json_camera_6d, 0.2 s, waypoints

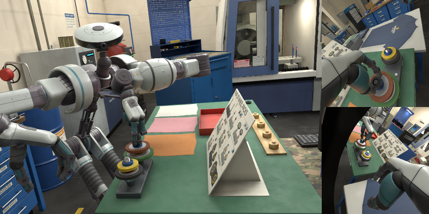R -291 179 657, 11 96 27, 80 -25 55, 58, tips 21 18 154, 30 97 155, 6 97 155. L -98 128 1058, 11 95 28, -52 -18 83, 5, tips 3 -38 154, 41 -73 155, 9 -55 87. Base. Camera 546, -11 -95 -28
{"right": {"position": [-0.291, 0.179, 0.657], "rotation": [-0.595, -0.156, 0.788, 0.796, -0.246, 0.553], "gripper": 0.058, "thumb": [0.021, 0.018, 0.154], "index": [0.030, 0.097, 0.155], "middle": [0.006, 0.097, 0.155]}, "left": {"position": [-0.098, 0.128, 1.058], "rotation": [-0.844, 0.238, -0.481, -0.525, -0.183, 0.831], "gripper": 0.005, "thumb": [0.003, -0.038, 0.154], "index": [0.041, -0.073, 0.155], "middle": [0.009, -0.055, 0.087]}, "base": [0.000, 0.000, 0.000]}

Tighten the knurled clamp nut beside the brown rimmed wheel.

{"right": {"position": [-0.290, 0.180, 0.657], "rotation": [-0.596, -0.160, 0.787, 0.795, -0.252, 0.552], "gripper": 0.058, "thumb": [0.022, 0.018, 0.154], "index": [0.030, 0.097, 0.155], "middle": [0.006, 0.097, 0.155]}, "left": {"position": [-0.097, 0.129, 1.058], "rotation": [-0.844, 0.238, -0.480, -0.525, -0.183, 0.832], "gripper": 0.004, "thumb": [-0.001, -0.038, 0.154], "index": [0.045, -0.074, 0.155], "middle": [0.009, -0.055, 0.087]}, "base": [0.000, 0.000, 0.000]}
